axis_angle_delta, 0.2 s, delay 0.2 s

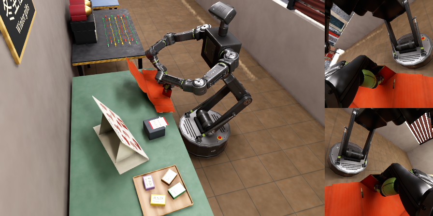R 438 -97 54, 9 11 -99, -82 57 -1, 0, tips 15 38 125, 21 52 126, 4 52 124, -13 51 122, -28 50 110. L 439 76 53, 9 -13 -99, 82 57 0, 0, tips 15 -39 124, 21 -54 126, 4 -52 125, -13 -50 122, -28 -50 109. Base. Camera 867 1430 1198, -20 -70 -68, -97 25 3

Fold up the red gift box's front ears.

right position: 0.3 -0.3 0.0; rotation: -0.05 0.00 -1.00 5.2; gripper: 0.0; thumb: -0.1 0.3 -0.1; middle: 0.0 0.0 0.0; ring: 0.0 -0.1 0.0
left position: 0.2 0.4 0.0; rotation: 0.16 -0.04 0.99 5.3; gripper: 0.1; thumb: 0.0 -0.3 -0.1; index: 0.0 0.1 -0.1; middle: 0.1 0.1 -0.1; ring: 0.0 0.0 0.0; little: 0.0 0.0 -0.1
base: 0.0 0.0 0.0
